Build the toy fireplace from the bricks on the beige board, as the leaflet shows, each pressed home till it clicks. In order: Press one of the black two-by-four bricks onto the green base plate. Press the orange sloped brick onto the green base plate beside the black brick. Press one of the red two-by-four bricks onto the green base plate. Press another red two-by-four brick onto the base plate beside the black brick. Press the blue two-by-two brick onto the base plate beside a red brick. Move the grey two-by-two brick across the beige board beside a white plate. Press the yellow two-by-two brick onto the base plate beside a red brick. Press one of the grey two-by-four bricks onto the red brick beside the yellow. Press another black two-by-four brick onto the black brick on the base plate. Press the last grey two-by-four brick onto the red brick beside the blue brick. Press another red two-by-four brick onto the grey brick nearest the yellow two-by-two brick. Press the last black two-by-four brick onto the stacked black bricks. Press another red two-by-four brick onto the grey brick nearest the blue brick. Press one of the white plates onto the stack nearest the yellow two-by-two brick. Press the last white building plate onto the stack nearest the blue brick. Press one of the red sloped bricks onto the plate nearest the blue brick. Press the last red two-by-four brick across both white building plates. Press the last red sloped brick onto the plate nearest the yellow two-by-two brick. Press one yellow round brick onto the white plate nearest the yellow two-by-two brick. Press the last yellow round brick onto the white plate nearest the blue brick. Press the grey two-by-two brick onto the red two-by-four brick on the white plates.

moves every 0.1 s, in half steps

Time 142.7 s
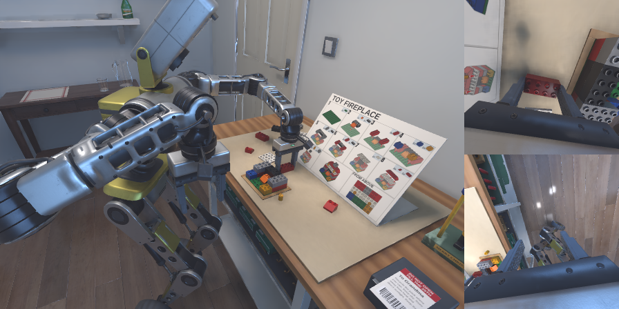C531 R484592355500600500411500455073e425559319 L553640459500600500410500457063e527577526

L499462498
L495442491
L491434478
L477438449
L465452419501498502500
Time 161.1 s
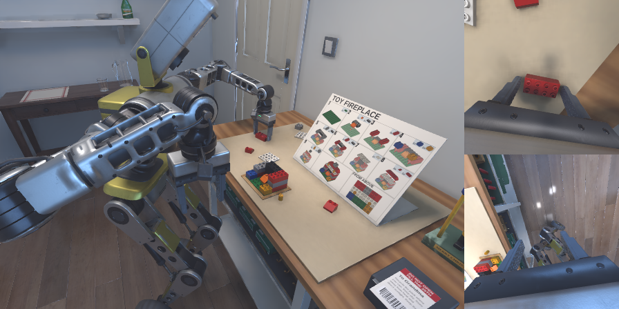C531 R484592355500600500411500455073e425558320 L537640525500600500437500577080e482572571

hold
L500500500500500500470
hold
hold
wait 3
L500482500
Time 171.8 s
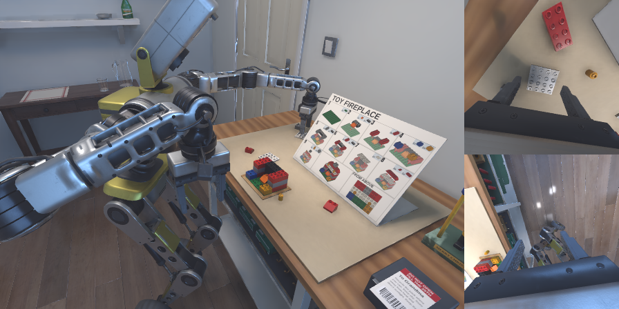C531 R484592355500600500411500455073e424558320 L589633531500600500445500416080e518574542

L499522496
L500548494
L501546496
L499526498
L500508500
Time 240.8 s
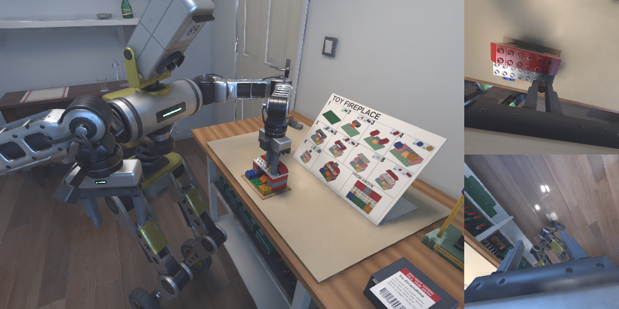C531 R445592342500600500400500492073e376558332 L533620429500600500545500411015e547573499

L506518498
L501516504
L496506508
L500506500500500500500
L504506492e502494493
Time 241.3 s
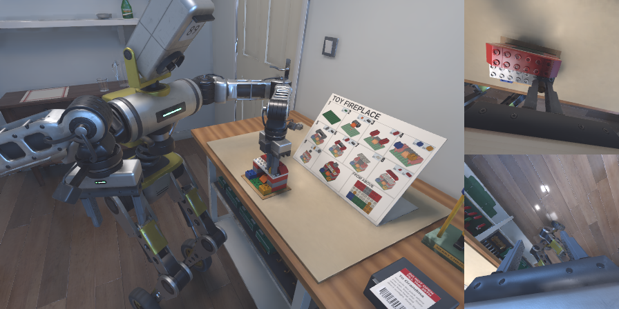C531 R445592342500600500400500492073e376558332 L534622429500600500545500411015e547574499

L499504498
L494502508
L496500501
L499500492
L500508494
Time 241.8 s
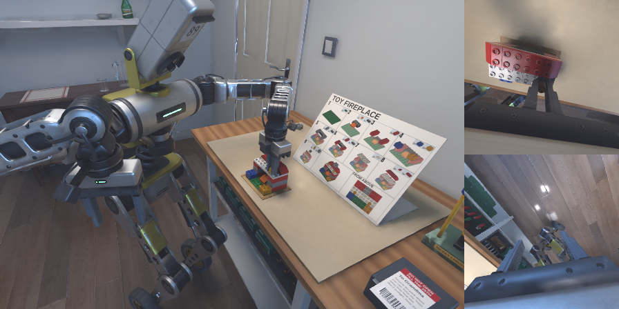C531 R445592343500600500400500492073e377558332 L534623428500600501545500411015e547573499

L501516502
hold
L499514503
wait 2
L500508500
L500502500501500502510
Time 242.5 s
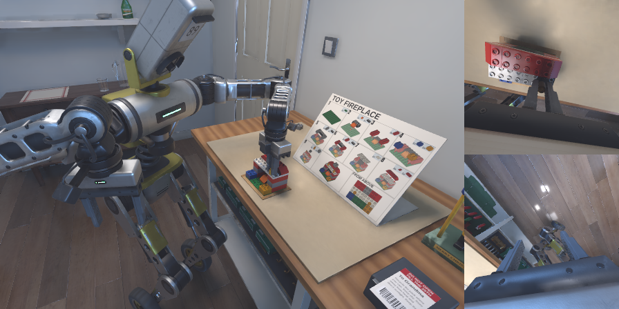C531 R444592342500600500400500492073e377559332 L534623428501600500545499411015e547573499

L500500500
hold
hold
hold
hold
L500480500
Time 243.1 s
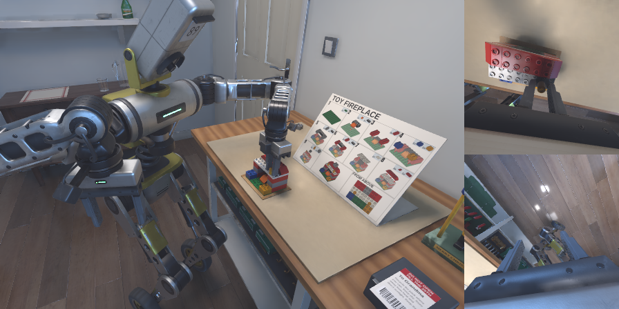C531 R445592342500600500400500492073e377558332 L534623428500600500545500411025e547573499

L498462507
L497454537498490501500
L495456575499480503500
L500462609497470505500
L506472628497462505507
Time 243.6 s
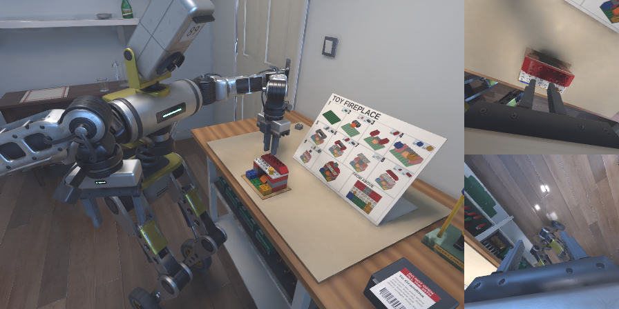C531 R445592342500600500400500492073e377559332 L533612446498600498559499420025e543570514

L519480635496458506500
L533486634496456506500
L550492629496454508500
L565498622496454506500
L583506612495454504500
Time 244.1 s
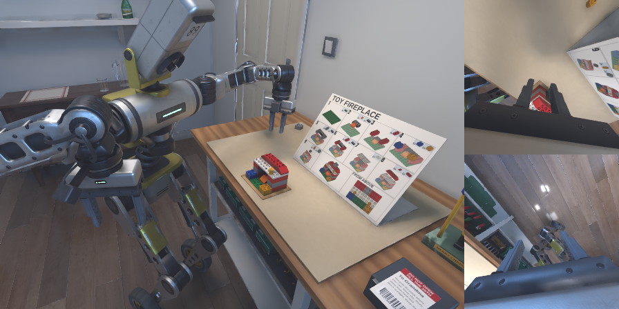C531 R445592342500600500400500492073e377559332 L546609480495599491587499451032e519570547

L598516601495454504500
L610528586495456504500
L615540574494458502500
L613558558496462499500
L605576544496468499500
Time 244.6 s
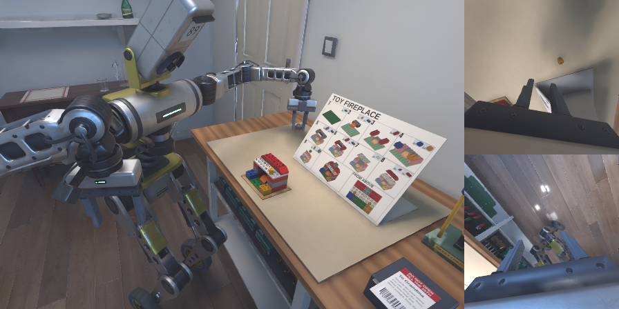C531 R445592342500600500400500492073e377559332 L571617499497599484599500484032e515570550

L576584528497480499500
L545580515499488498500
L519554506
L506526500
hold
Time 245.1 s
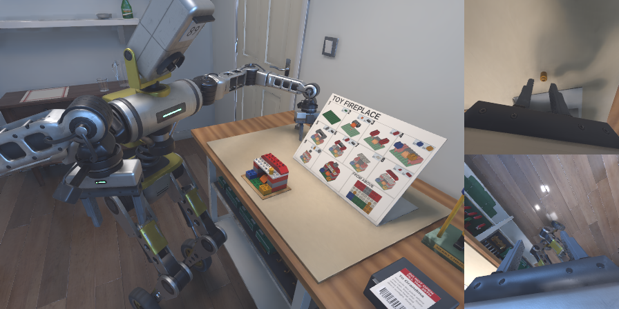C531 R445592342500600500400500492073e377559332 L583633503499598482600500494032e520572547

hold
hold
L503522503
L506540506
L505536503
L502518499
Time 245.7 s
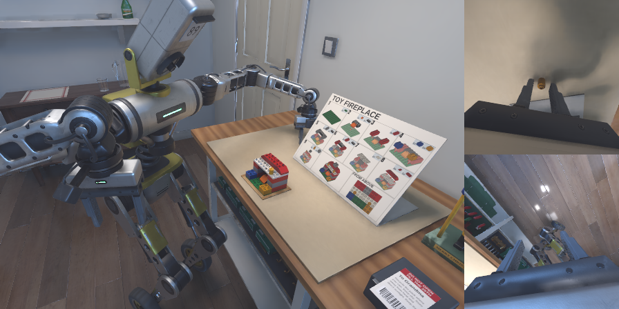C531 R445592342500600500400500492073e377558332 L584639504499598482600500494032e521572546

hold
hold
L500500500500500500468
hold
hold
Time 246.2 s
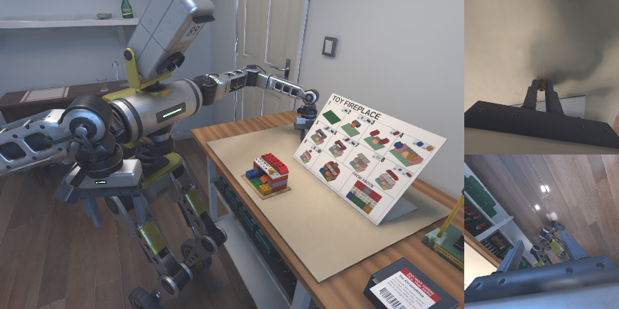C531 R445592342500600500400500492073e377558332 L584640504499598482600500494015e521572546

hold
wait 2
L500484500
L497464499
L484440495501506502500
L465428488501512502500
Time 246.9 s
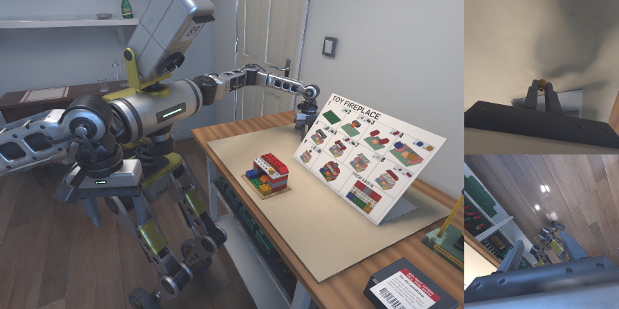C531 R445592342500600500400500492073e377558332 L582633503499598482600500493015e519571547

L436424477500522500500
L410428464500532500500
L396438452501538502500
L393448442501542502500
L396458433499544503500
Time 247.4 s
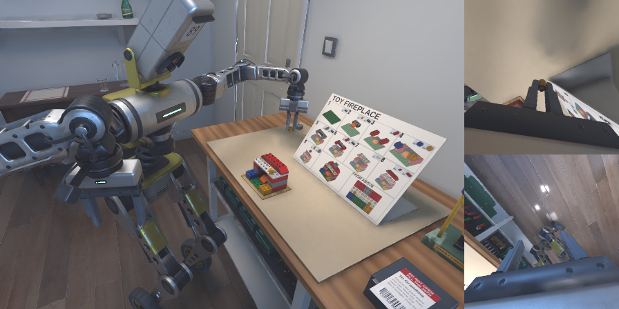C531 R445592342500600500400500492073e377558332 L559615493495599484593499464015e512569552

L399464423499546503500
L406474413501548502500
L412480404501548502500
L420490396499546503500
Re498500501 L429500391499546503500e589510417
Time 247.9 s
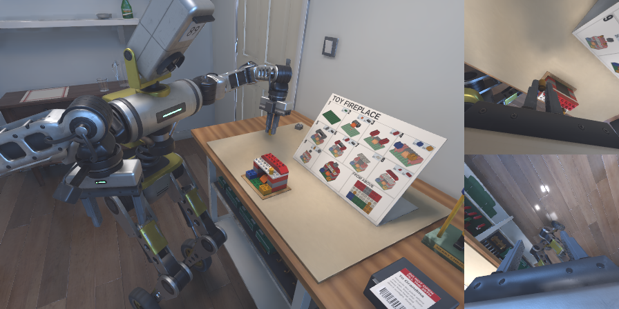C531 R445592342500600500400500492073e377558332 L535608469488599488570500429015e523571544

L440518387499544503500
L452532391498540501500
L466548423498528501500
L481554456498516501500
L494538481
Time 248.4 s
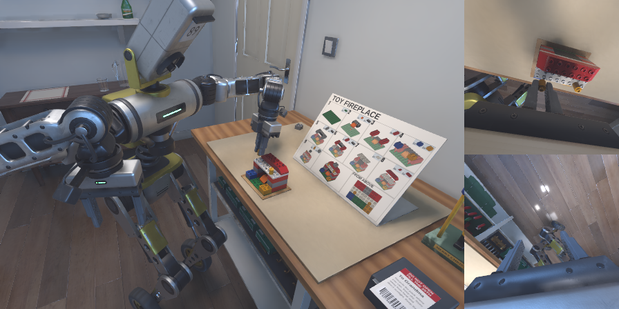C531 R445592342500600500400500492073e377558332 L524617447484599493545500411015e540575522

L500518494
hold
L500502500
hold
hold
L501512497
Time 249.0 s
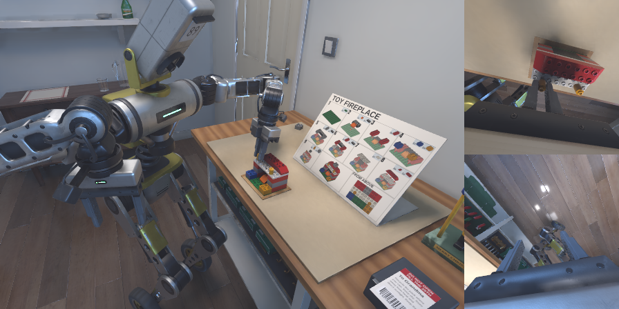C531 R445592342500600500400500492073e376558332 L524620446484598492545500411015e540576521

L501524497502500499500
L497520503
L494510508
L496512501
L500512494
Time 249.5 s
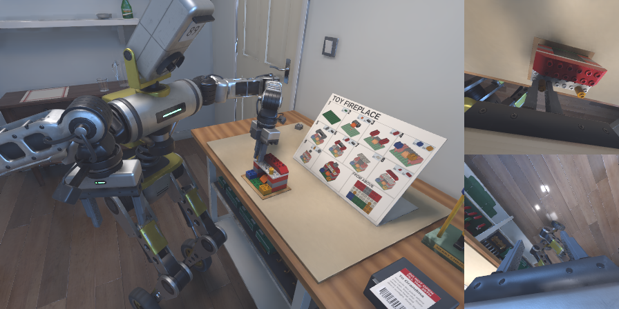C531 R445592342500600500400500492073e376558332 L524622446485599492545500411015e540577521

L497512499
L496510506
L497510499
L499510492
L500518494
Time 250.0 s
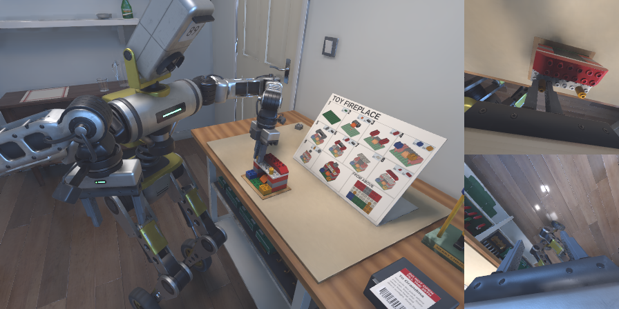C531 R444592343500600500400500492073e376558332 L523622446485599494545501411015e541577520

L500526500
L501526502496500501500
hold
hold
L502518499502500499500
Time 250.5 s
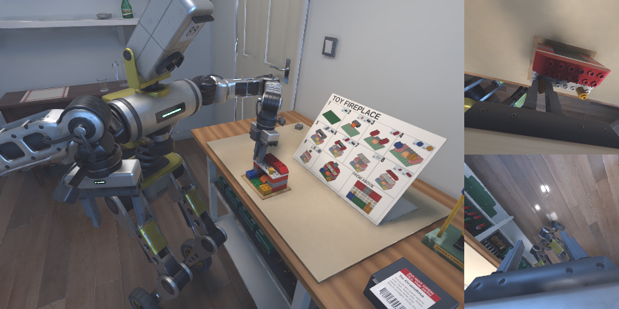C531 R444592342500600500400500492073e376558332 L523623446485599492545500411015e540577521

L500520500503500497500
L502518499501500502500
L502518499496500508500
L502518499500500506500
L500520500504500501500
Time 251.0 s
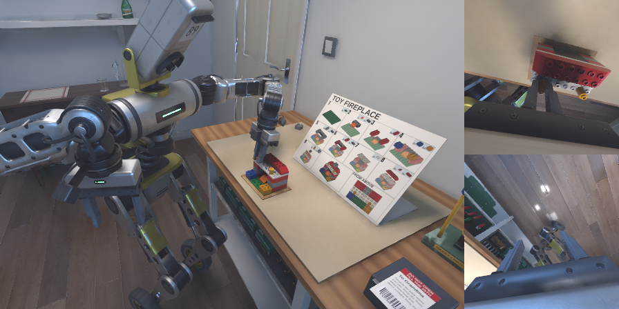C531 R444592343500600500400500492073e376558332 L523623445483598492545500411015e540578521

L500520500501500497500
L500520500497500499500
hold
L500520500501500502500
hold
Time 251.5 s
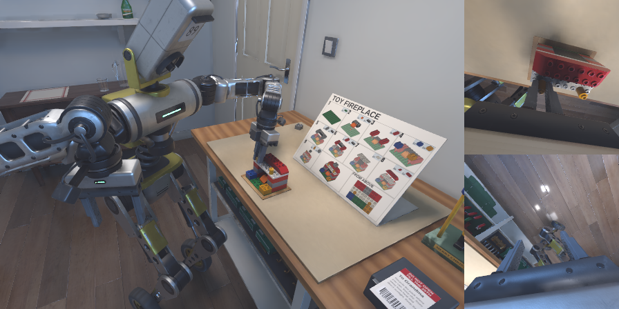C531 R444592342500600500400500492073e376558332 L523623446485598492545500411015e540578521

hold
L502510499484500535500
L504502501470500564500
L503502503476500550500
L500506506491498518500
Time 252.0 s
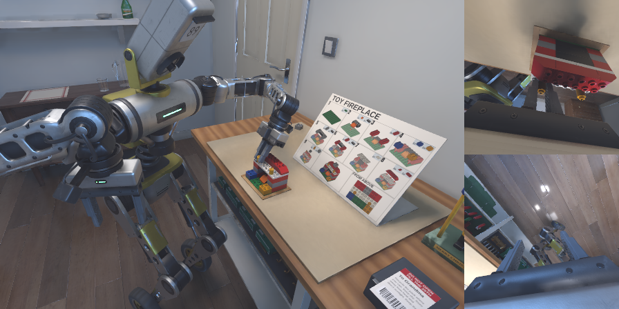C531 R445592343500600500400500492073e376558332 L524622446457588479545500410015e536579529

L500506500
L502508493
L499508498
L496508506
L497508499
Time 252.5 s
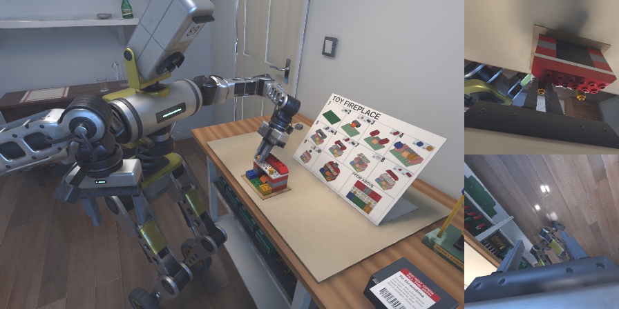C531 R445592342500600500400500492073e377558332 L524622446455586477545500411015e535579529

L499508492
L497508497
L493508504
L495508497
L498508492
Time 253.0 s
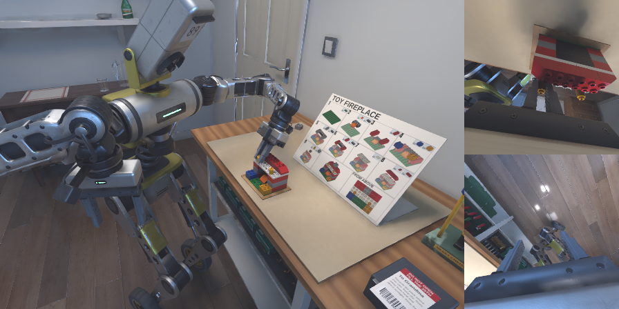C531 R445592342500600500400500492073e377558332 L524622446456587477545500411015e536579529

L499508498
L499508504
L499516504
L498524501501502502500
L497526499
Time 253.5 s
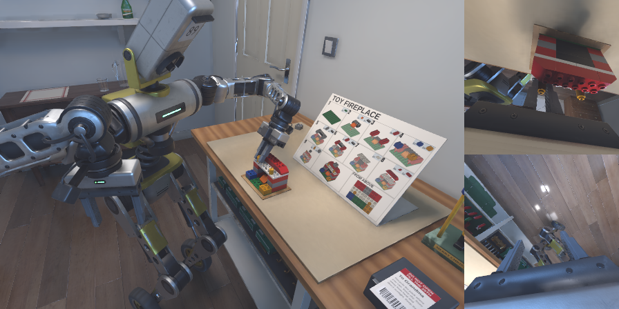C531 R444592342500600500400500492073e376558332 L524622446454586477545500411015e535579529

hold
hold
hold
L498514501501500497500
L500506500503500497500
L500504500
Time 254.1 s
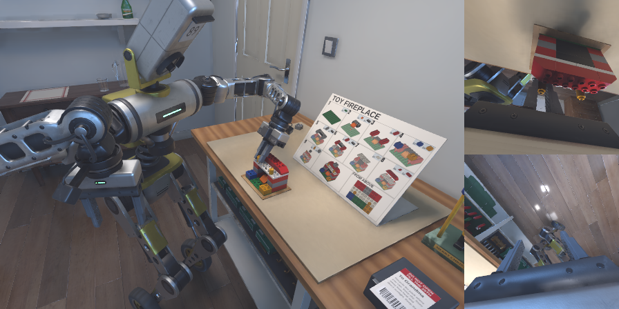C531 R444592342500600500400500492073e376558332 L524622446455586477545500411015e536579529

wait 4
L498506501
hold
L499508498
L499506498500500500500
L497506499
L496506501
L498506501
hold
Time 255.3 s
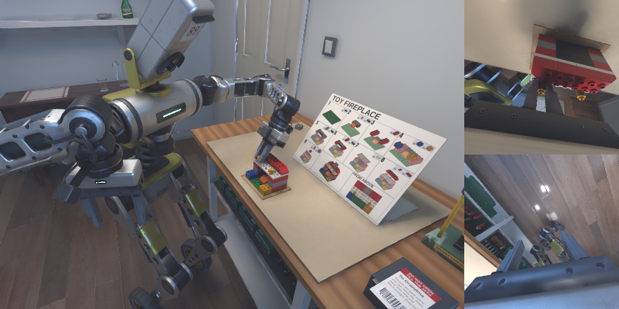C531 R445592342500600500400500492073e376558332 L524622446456587477545500411015e536579529

L499508503
L501508502
L500508500
L502508499
hold
L501508497
hold
L501506496
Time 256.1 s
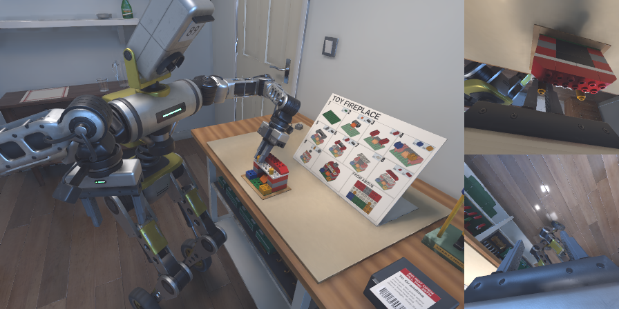C531 R445592343500600500400500492073e377558332 L524622446455586477545500411015e536579529

hold
L501504496
L499504496
L497504497
hold
L495502497
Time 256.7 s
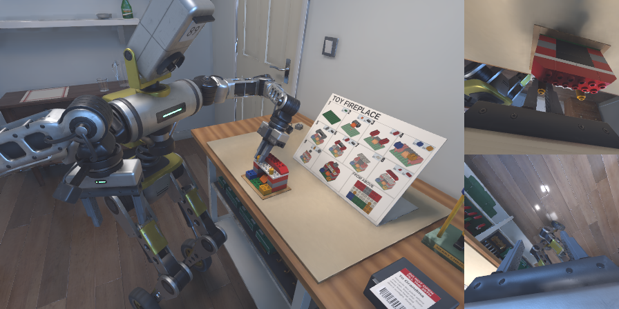C531 R445592343500600500400500492073e377558332 L524622446456587478545500411015e536579529

L496504499
L496504501
L497504499
L497506499
L496506499500498500500
hold
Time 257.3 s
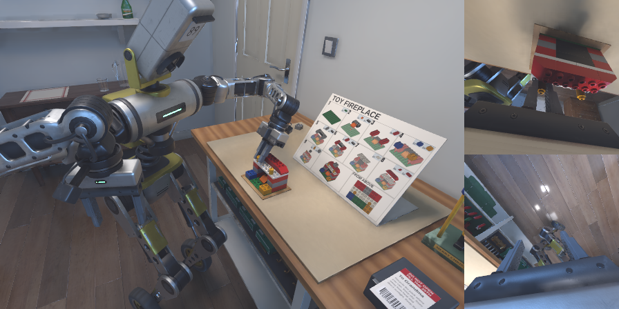C531 R445592342500600500400500492073e376558332 L523622445456587477546500411015e536579529

L496506499503498501500
L496506499503500501500
hold
L496508499
L496510499
L494512500502500499500
L493512498
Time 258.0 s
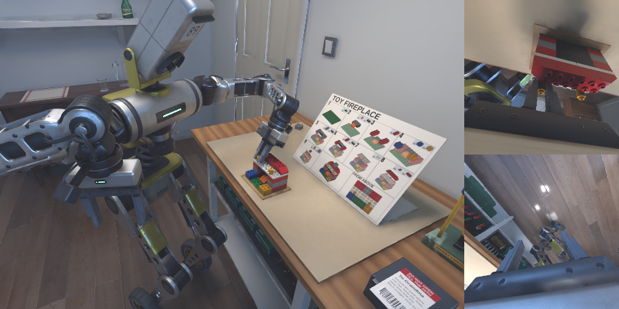C531 R445592343500600500400500492073e376558332 L523622445457587478546500411015e536579529

L493514498
L496512499
L496510499
L496508499
L498506501
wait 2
L498506501502500499500
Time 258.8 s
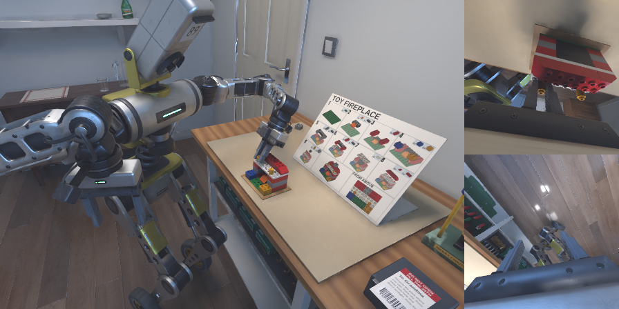C531 R445592342500600500400500492073e376558332 L523622445457587478546500411015e536579529

L499508504
L502508506
L502510506
L504512507
L507512508
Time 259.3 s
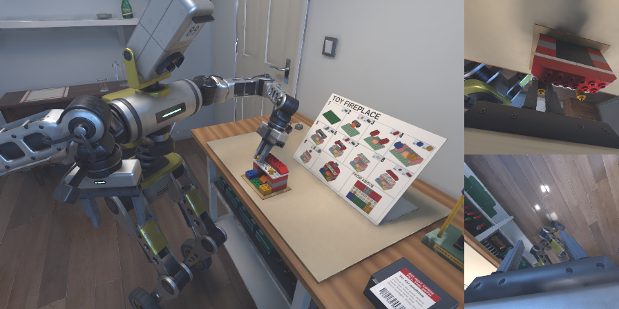C531 R444592342500600500400500492073e376558332 L523622445456587477546500411015e535579529

L509514508
L506512506
L504510505
L501508502504498499500
L498506501
